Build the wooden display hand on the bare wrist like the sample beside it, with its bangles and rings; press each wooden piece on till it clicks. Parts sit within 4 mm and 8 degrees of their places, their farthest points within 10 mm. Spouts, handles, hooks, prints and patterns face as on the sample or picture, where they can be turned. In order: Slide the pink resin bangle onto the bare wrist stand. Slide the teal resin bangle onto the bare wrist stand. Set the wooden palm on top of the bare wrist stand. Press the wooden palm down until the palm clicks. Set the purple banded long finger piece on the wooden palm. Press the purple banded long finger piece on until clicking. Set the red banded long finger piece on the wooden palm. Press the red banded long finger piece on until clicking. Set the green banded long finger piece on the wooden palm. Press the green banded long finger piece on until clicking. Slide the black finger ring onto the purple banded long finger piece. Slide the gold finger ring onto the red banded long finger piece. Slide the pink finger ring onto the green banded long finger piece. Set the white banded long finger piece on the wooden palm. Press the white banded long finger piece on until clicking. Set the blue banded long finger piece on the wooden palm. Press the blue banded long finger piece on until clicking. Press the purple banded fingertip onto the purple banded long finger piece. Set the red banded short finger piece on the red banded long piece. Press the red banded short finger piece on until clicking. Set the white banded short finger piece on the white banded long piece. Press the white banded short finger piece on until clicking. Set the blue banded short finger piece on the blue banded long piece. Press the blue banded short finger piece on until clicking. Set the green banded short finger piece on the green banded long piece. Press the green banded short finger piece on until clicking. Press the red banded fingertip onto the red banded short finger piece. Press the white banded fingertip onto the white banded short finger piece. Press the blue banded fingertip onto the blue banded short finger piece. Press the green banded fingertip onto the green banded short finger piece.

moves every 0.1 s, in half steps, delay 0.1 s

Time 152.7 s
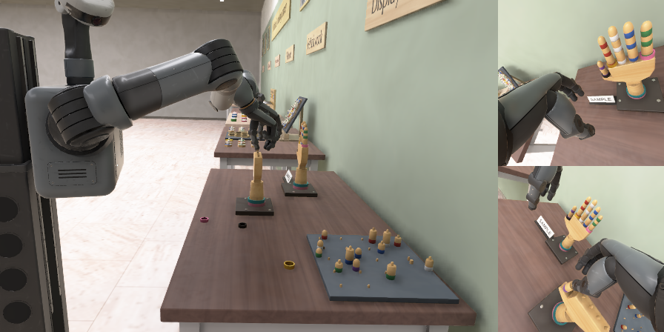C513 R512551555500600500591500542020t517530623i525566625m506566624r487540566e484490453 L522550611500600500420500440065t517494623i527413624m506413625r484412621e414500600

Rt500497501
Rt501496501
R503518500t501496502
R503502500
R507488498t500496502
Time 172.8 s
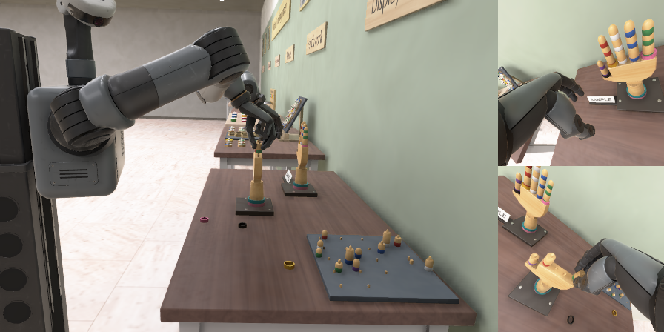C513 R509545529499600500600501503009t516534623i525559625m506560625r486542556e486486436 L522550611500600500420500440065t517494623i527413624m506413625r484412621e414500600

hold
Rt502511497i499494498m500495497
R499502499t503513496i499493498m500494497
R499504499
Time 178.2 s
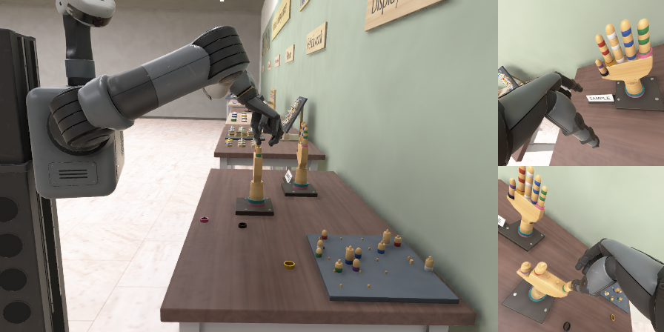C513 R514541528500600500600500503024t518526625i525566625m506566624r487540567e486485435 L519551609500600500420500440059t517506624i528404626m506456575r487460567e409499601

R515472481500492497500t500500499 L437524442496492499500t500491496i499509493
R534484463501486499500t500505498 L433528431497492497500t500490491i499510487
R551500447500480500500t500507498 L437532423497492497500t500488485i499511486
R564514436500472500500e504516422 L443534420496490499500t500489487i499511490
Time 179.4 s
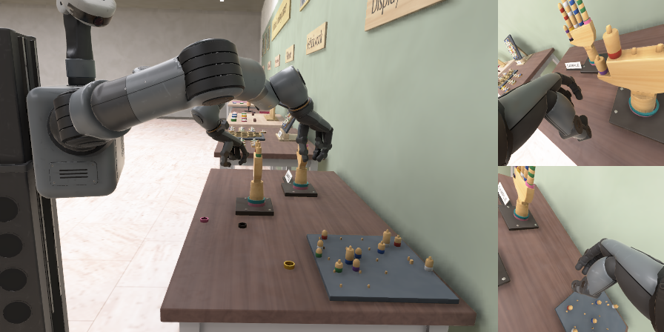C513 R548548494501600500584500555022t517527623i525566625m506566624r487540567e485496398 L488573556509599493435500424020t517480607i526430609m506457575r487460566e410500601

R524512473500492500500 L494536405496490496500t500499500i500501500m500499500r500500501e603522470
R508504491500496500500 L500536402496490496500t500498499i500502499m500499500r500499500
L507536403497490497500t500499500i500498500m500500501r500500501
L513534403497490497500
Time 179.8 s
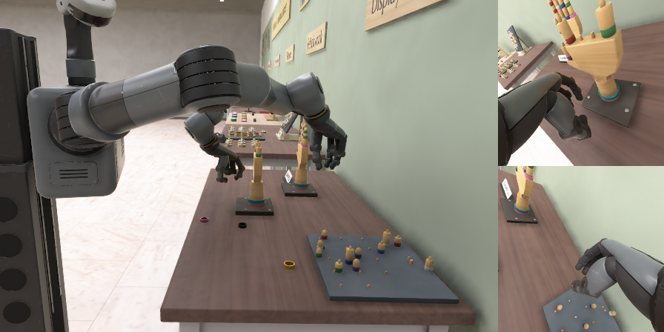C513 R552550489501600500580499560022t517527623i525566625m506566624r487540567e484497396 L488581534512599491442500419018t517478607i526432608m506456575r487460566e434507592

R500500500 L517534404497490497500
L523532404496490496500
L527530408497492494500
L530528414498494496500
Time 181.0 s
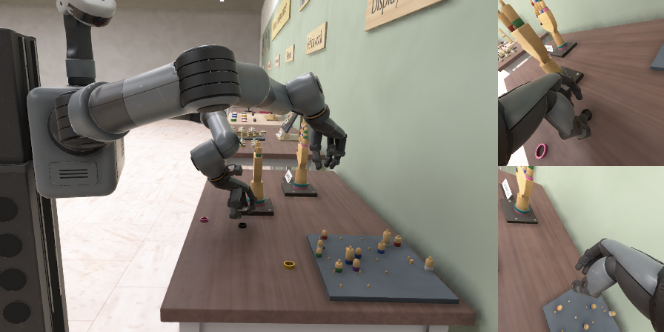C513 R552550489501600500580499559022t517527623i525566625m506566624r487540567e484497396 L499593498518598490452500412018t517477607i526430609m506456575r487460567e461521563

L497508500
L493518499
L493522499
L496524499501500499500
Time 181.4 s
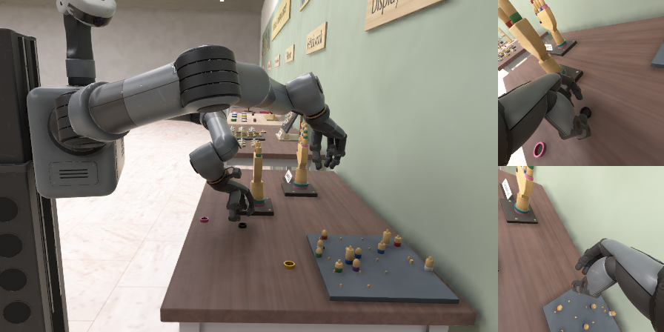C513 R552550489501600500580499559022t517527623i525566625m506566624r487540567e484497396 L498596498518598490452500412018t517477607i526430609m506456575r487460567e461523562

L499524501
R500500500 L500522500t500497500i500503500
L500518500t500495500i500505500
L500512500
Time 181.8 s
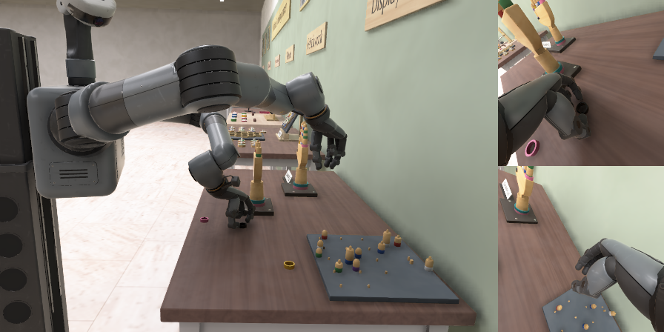C513 R552550489501600500580499559022t517527623i525566625m506566624r487540567e484497396 L498601498519598490452500412014t517475608i526432609m506456575r487460567e461525561

L500506500i500505500
L500504500i500505500
Lt500502500i500501500
Lt500501500i500501499m500500499r500500499
Lt501497499i500503498m500500497r500500497
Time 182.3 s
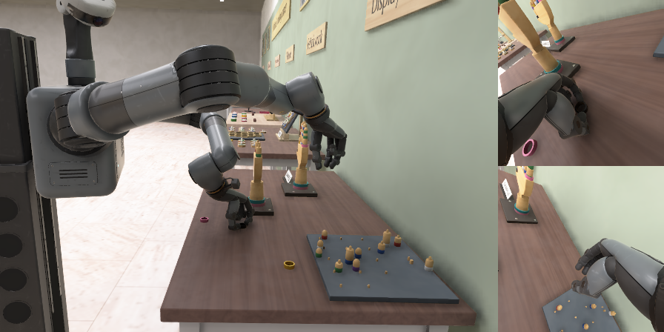C513 R552550489501600500580499559022t517527623i525566625m506566624r487540567e484497396 L498602498519598490452500412011t517474607i526436609m506456575r487460567e461525561

Lt501495499i500505498
Lm500500497r500500497
L500500500t500495499i499506498m500500497r500500497
L500494500t500495499m500500497r500500497
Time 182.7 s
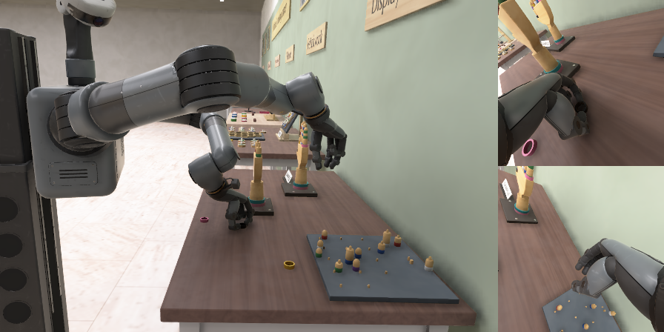C513 R552550489501600500580499559022t517527623i525566625m506566624r487540567e484497396 L498602498519598490452500412009t518472607i525437608m506456572r487460564e461525561

L500484500m500500497r500500497
L499466501t501498500i500504499m500500497r500500497
L499450501500502500500t501499500i500503499m500500497r500499498
L502430504500508500500
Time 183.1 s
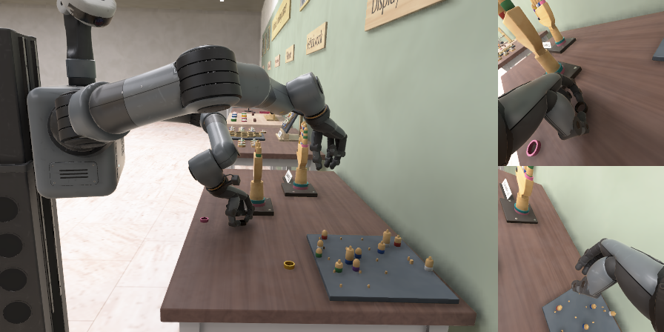C513 R552550489501600500580499559022t517527623i525566625m506566624r487540567e484497396 L498597498518598490452500412009t517472607i525437609m506456568r487460560e461522562

L502414510500512500500t500498499r500499500
L502404518500516500500
L504404525500520500500
L507404534500522500500
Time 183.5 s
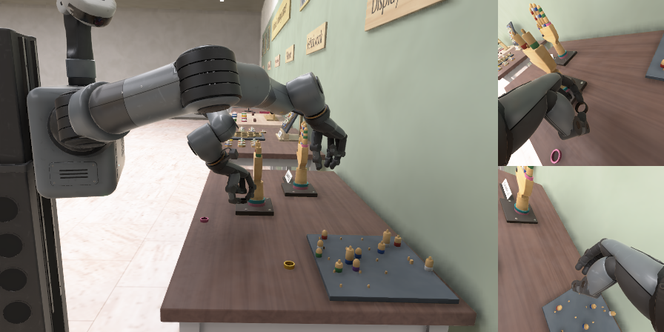C513 R552550489501600500580499559022t517527623i525566625m506566624r487540567e484497396 L499577501518598488443500418009t517473608i525437609m506456566r487459559e456509571

L509408541500522500500
L509412546500522500500
L511414553500522500500t501497499i500504498m500499499r500499499
L511418559500524500500t501496499i500505498m500499498r500499498
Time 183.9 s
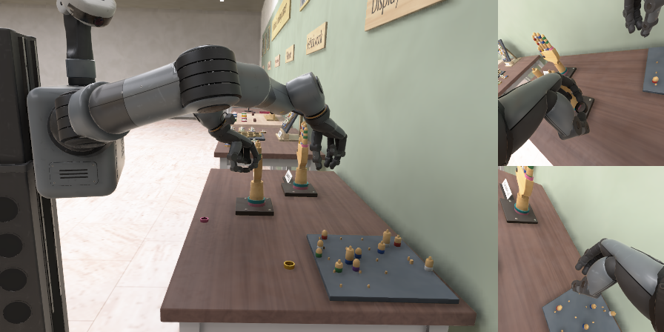C513 R552550489501600500580499559022t517527623i525566625m506566624r487540567e484497396 L500557510516598485430500429009t517472608i525437609m506456566r487459559e443499584

L513424563499524501500t501495498i500506497
L514428570500524503500m500500498r500499498
L516432574501524501500t501494498
L516440580500524500500
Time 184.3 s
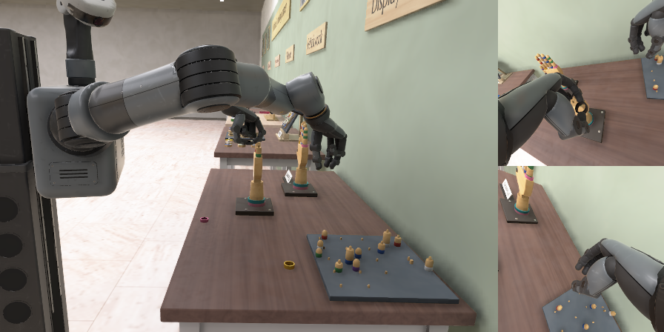C513 R552550489501600500580499559022t517527623i525566625m506566624r487540567e484497396 L503540525512598483418500443010t517472607i525437609m506455564r486457557e425496594

L518450584500522500500
L518470587500522500500t501495498
L518492584500520500500
L514526570500518500500
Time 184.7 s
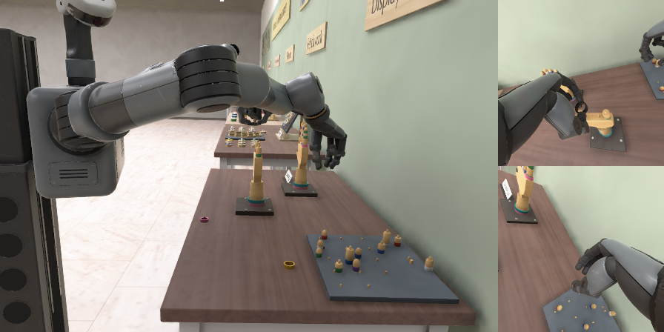C513 R552550489501600500580499559022t517527623i525566625m506566624r487540567e484497396 L507531544509598481409500458009t517472607i525437609m506455564r486457557e411497600

L511556550499516499500
L508576532500516500500
L504582517500514500500
L500570506
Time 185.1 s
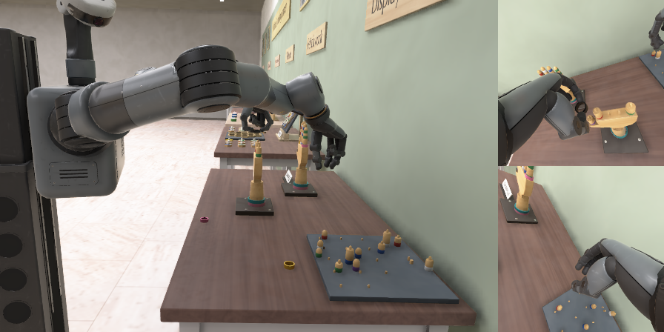C513 R552550489501600500580499559022t517527623i525566625m506566624r487540567e484497396 L509544554506598480405500469009t517472607i525437609m506455564r486457557e406502602

L500550500500502500500t501497499i500505498
L499526499t501499499i500503499m500500501
Lm500500502r500501502
hold
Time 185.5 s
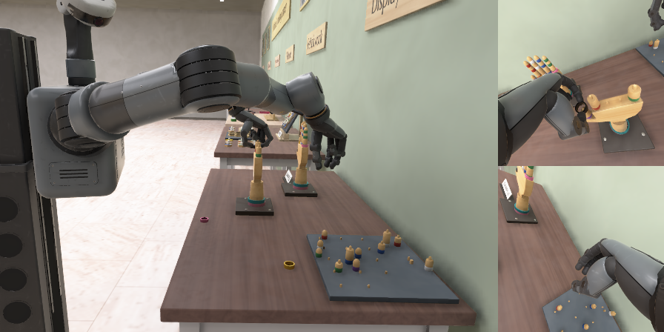C513 R552550489501600500580499559022t517527623i525566625m506566624r487540567e484497396 L509553554506598480404500471010t517472607i525437609m506455564r486457557e405503602

L500498500m500500502r500501502
hold
hold
L503500500
L504502501
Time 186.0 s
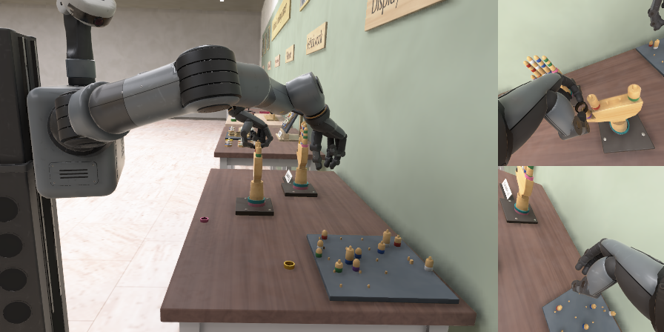C513 R552550489501600500580499559022t517527623i525566625m506566624r487540567e484497396 L509553554506598480404500471010t518472607i525436609m506455566r487458559e406503602

L504506501
L501508501
L500508500
L500510500
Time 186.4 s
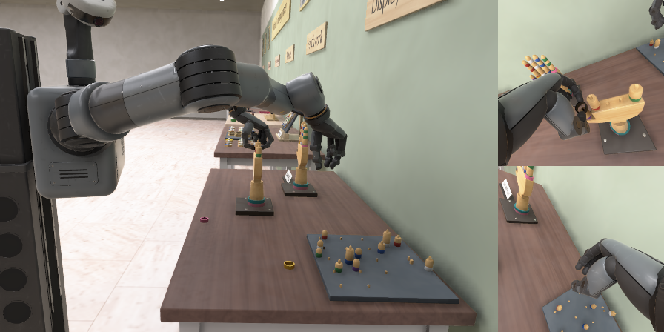C513 R552550489501600500580499559022t517527623i525566625m506566624r487540567e484497396 L509555555506598480404500471010t518472607i525436609m506455566r487458559e406504602

L500510500
L500510500
L500510500
L499510499
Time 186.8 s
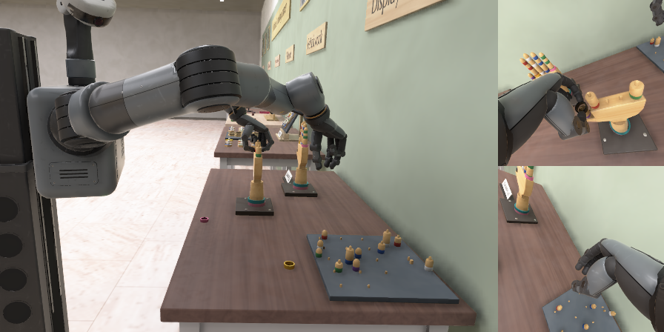C513 R552550489501600500580499559022t517527623i525566625m506566624r487540567e484497396 L510557555506598480404500471010t518472607i525436609m506455566r487458559e407504603

L499510499
L500510500
L500510500
L500510500
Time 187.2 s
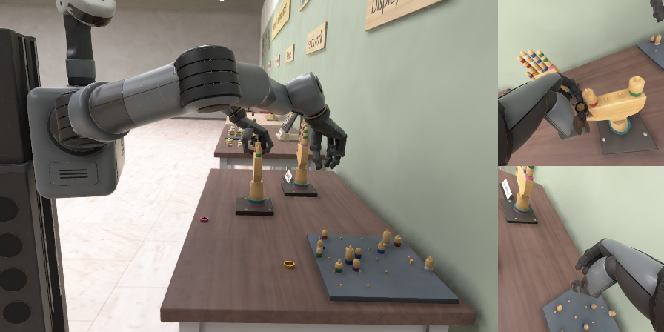C513 R552550489501600500580499559022t517527623i525566625m506566624r487540567e484497396 L509559554506598480404500471010t518472607i525436609m506455566r487458559e407505603

L500510500
L500510500
L500510500
L500510500
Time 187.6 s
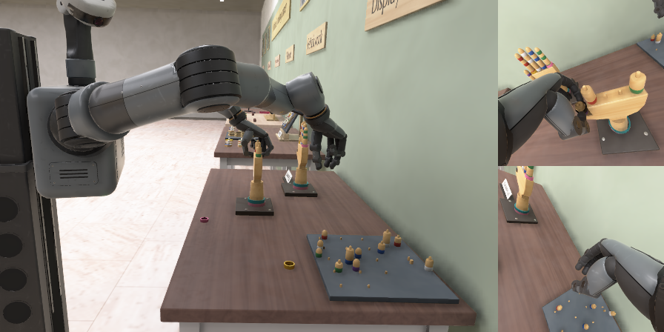C513 R552550489501600500580499559022t517527623i525566625m506566624r487540567e484497396 L510562554506598480404500471010t518472607i525436609m506455566r487458559e407506603

L500510500
L499508499
L499508499
L500510500
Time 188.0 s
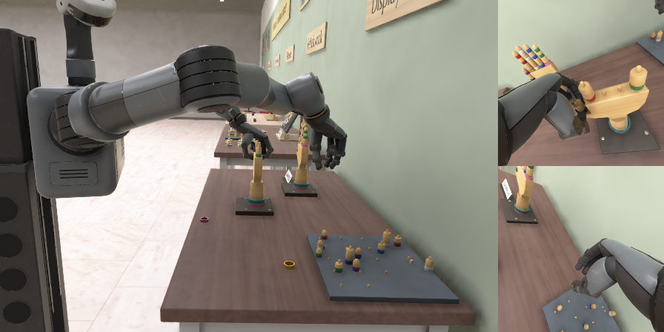C513 R552550489501600500580499559022t517527623i525566625m506566624r487540567e484497396 L509564554506598480404500471010t518472607i525436609m506455566r487458559e407506603

L500508500
hold
hold
R502490489 L500502500t500499500i500503499m500500501r500500501
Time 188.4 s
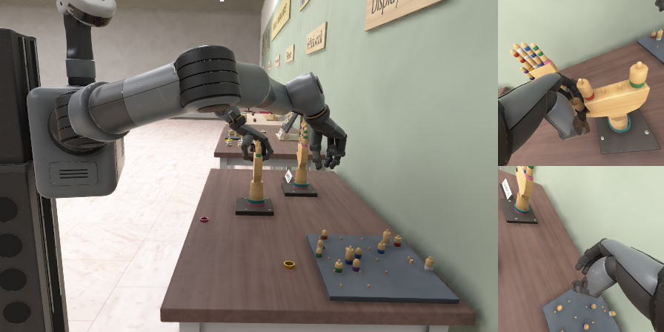C513 R552550489501600500580499559022t517527623i525566625m506566624r487540567e484497396 L509565554506598480404500471010t518472607i525436609m506455566r487458559e407507603

R506478478 Li500501500m500500501r500500501
R508462464 Lt500501500i500499500m500500499r500500499
R512452454 L500500500t500502500m500500499r500500499
R515442446 L500498500t500503500i500498500
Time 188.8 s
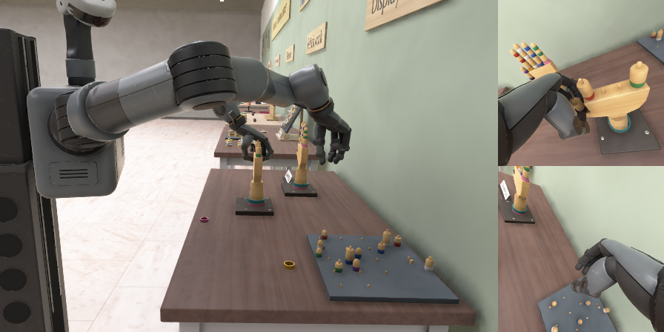C513 R554542482501600500580499559022t517527623i525566625m506566624r487540567e481495392 L509565555506598480404500471011t517473607i526435609m506455566r487458559e407507603

R514438440 L500494500t500501500i500500499
R516440441 L500480500t500503500i500497500
R513446447e482480487 L499462499i500495500m500500503r500501503
R511458458 L499438499m500500505r500501505
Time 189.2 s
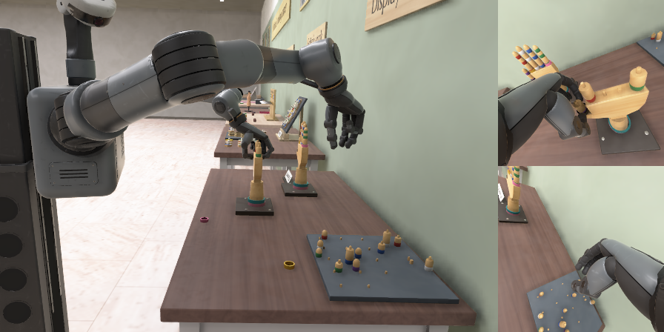C513 R557529469501600500580499559022t517527623i525566625m506566624r487540567e477492388 L509561554506598480404500471016t517476607i526433609m506456566r487458559e407506603

R507470471 L500420497500502500500m500501507r500501506e496474496
R504484484499500501500 L504414484m500500505r500501505
L506420467500504500500m500500504
L510440442500506500500m500500502r500500502
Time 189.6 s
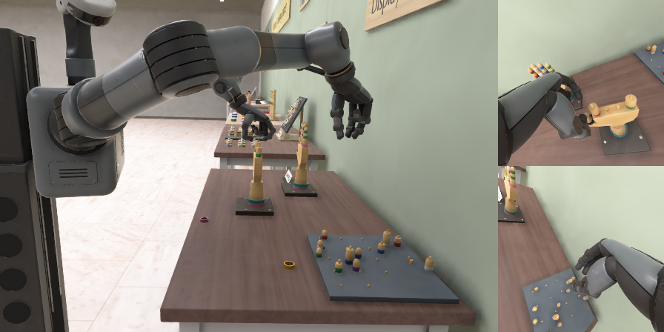C513 R558525465500600500580500560022t517527623i525566625m506566624r487540567e476490387 L510543551506598480404500473018t517477607i526430609m506456573r487460565e408501602

L513464420500506500500
L514488407501504499500
L515506400501504499500
L515522400500506500500e572500469
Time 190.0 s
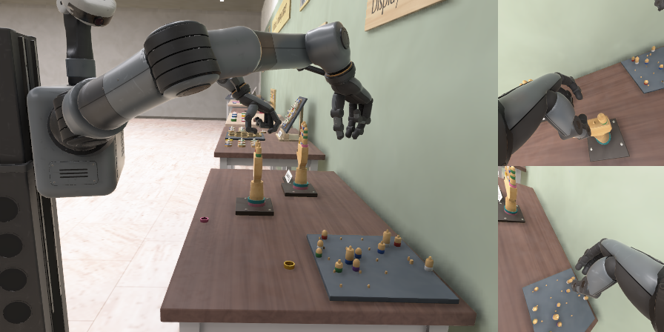C513 R559525465500600499580500559022t517527623i525566625m506566624r487540567e476490387 L513539531505598480403500477018t517477607i526430609m506456575r487459566e423501597

L516530403500506500500
L513532406500506500500
L513536406500506500500
L514542407499506499500
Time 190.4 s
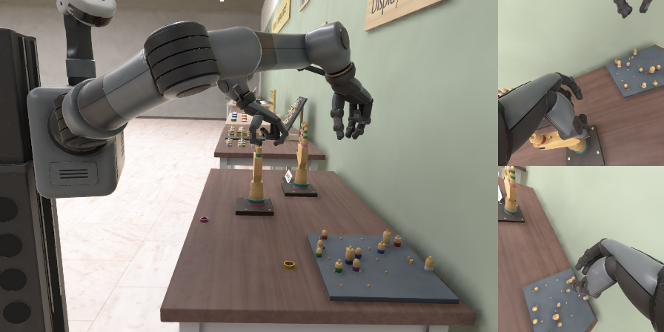C513 R558525465500600499580500559022t517527623i525566625m506566624r487540567e476490387 L517546510503598480402500481018t517477607i526430609m506456575r487459566e439502588

L514544407499508499500
L513544412500508500500
L513546412500506500500
L513548412499506499500
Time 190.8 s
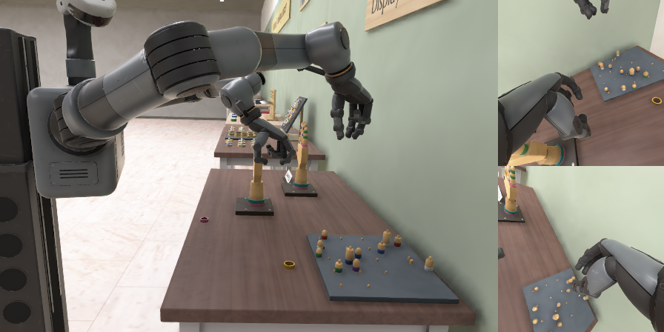C513 R559525465500600499580500559022t517527623i525566625m506566624r487540567e476490387 L520556490502598480401499487018t517477607i526430609m506456575r487459566e452506575

L513550412500506497500
L512552413500506497500
L512552413499506499500
L513554414500506500500
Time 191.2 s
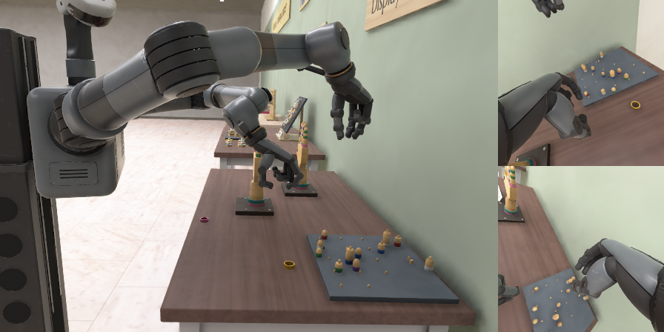C513 R559525465500600499580500559022t517527623i525566625m506566624r487540567e476490387 L523568470502598479400500491018t517477607i526430609m506456575r487459566e462511560

L513556417500506500500
L513556417499506499500
L513558420499504499500
L512560427499504499500
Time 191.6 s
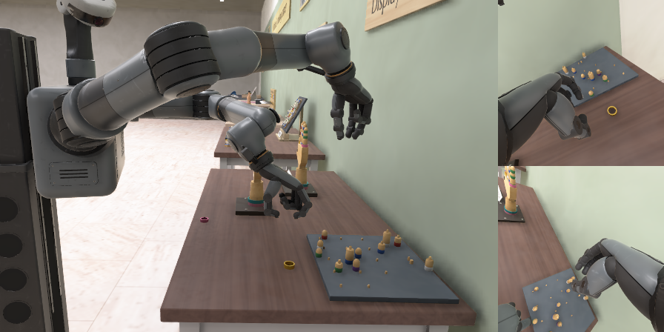C513 R559525465500600499580500559022t517527623i525566625m506566624r487540567e476490387 L526580452501598479400500496018t517477607i526430609m506456575r487459566e467518542

L510560436499504499500
L508550456
L505538474499502499500
L504522490
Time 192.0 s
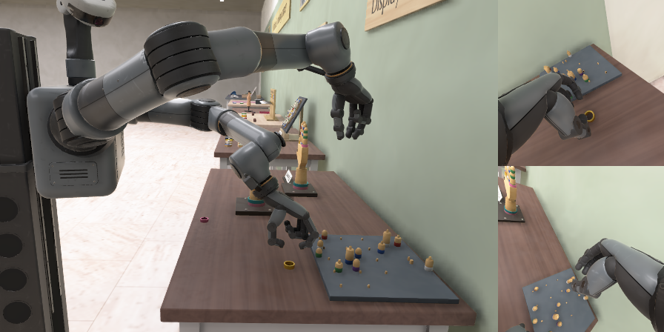C513 R559525465500600500580500559022t517527623i525566625m506566624r487540567e476490387 L528592441500598479400500498018t517477607i526430609m506456575r487459566e468525531

hold
hold
hold
hold
L496508504
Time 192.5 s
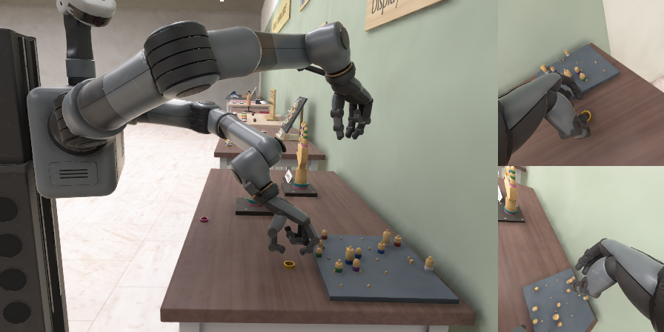C513 R559525465500600500580500559022t517527623i525566625m506566624r487540567e476491387 L528593441501598479400500498018t517477607i526430609m506456575r487459566e467525530

L492518506
L493522507503500500500
L496524504
L497526500
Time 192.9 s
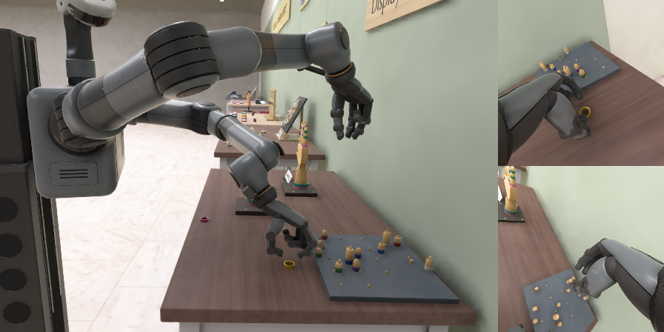C513 R559525465500600500580500559022t517527623i525566625m506566624r487540567e476491387 L527596442501598480400500498018t517477607i526430609m506456575r487459566e467527530

L500524500t500497500i500503500
L500518500t500495500i500505500
L499512501
L499506501i500505500
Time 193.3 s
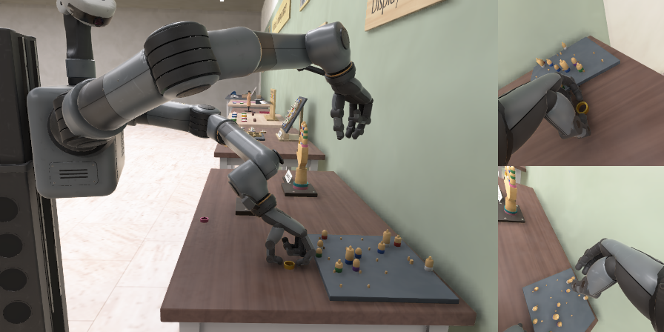C513 R559525465500600500580500559022t517527623i525566625m506566624r487540567e476491387 L527601442501598480400500498013t517474607i526433609m506456575r487459566e467529530

L500504500i500505500
Lt500502500i500501499
Lt501499499i500502498m500500498r500500498
Lt501496498i500504497m500500497r500500497
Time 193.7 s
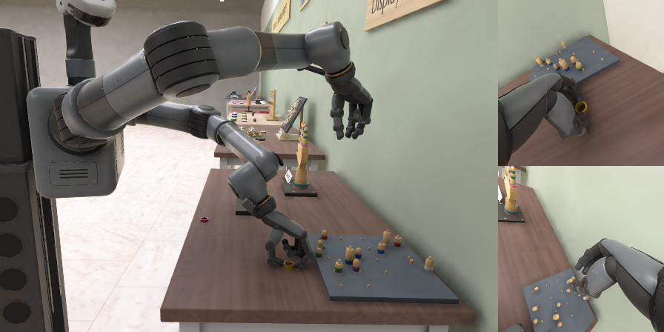C513 R558525465500600500580500559022t517527623i525566625m506566624r487540567e476491387 L527602442501598480400500498011t517474607i526436609m506456575r487459566e467529530

hold
L500498500t500495499i499506498m500500497r500500497
Lm500500497r500500497
L500492500m500500497
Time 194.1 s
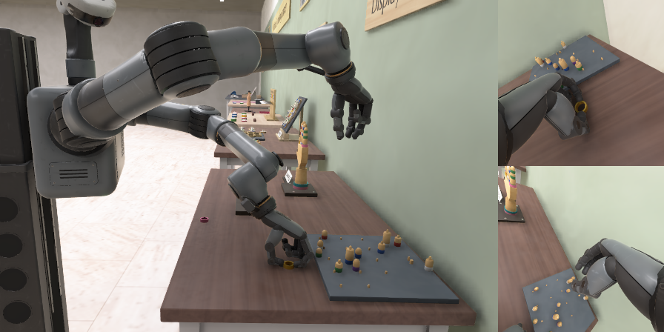C513 R558525465500600500580500559022t517527623i525566625m506566624r487540567e476491387 L527602442501598480400500498009t517472607i526436608m506456571r487459563e467529530

L499482501t501495498i500506498m500500497r500500497
L499468507m500500497
L496454516500498500500
L493440534500496500500t501495499m500500497r500499498
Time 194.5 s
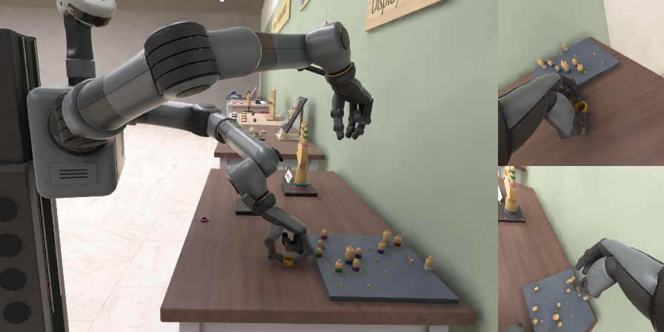C513 R559525465500600500580500559022t517527623i525566625m506566624r487540567e476491387 L527597443501598480400500498009t517472607i525436609m506456567r487459560e467525533

L491430551500496500500
L491428563500496500500e495466568
L489428568499494501500t501495498m500499498r500499498
L488430573500494503500
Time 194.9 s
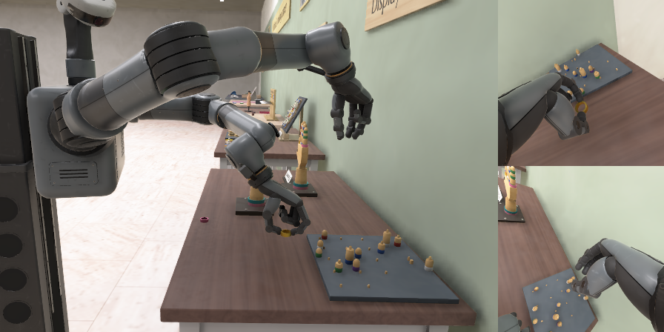C513 R559525465500600500580500559022t517527623i525566625m506566624r487540567e476490387 L525582454502598479400501494009t517472607i525436609m506456565r487458558e466517547

L489432574501494501500
L488436578501494501500
L487436580500494500500
L487440583500494500500
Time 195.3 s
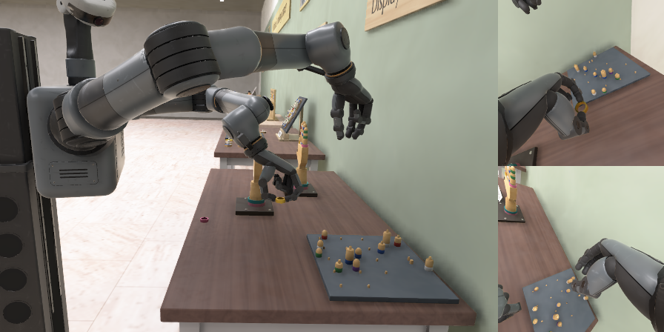C513 R559525465500600500580500559022t517527623i525566625m506566624r487540567e476490387 L522567471503598480401500490010t517472607i525436609m506455563r486458556e461509563

L487442583501494501500
L487446586501492501500
L487448586501492501500
L487452588500494503500
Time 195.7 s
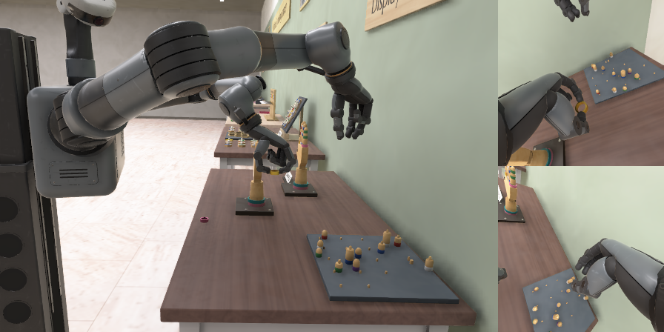C513 R559525465500600500580500560022t517527623i525566625m506566624r487540567e476490387 L519554490504598480401501484010t517472607i525436609m506455563r486458556e451503577

L486456590499494501500
L486460593500494500500
L486462593501494501500
L486468593501494501500
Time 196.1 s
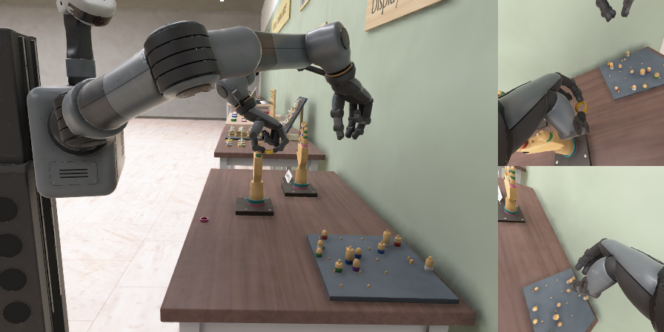C513 R559525465500600500580500560022t517527623i525566625m506566624r487540567e476490387 L516545510505598480402501480010t517472607i525436609m506455563r486458556e436501589

L484472594500494500500
L484478597500494500500
L484484597499494501500
L486496593500494503500
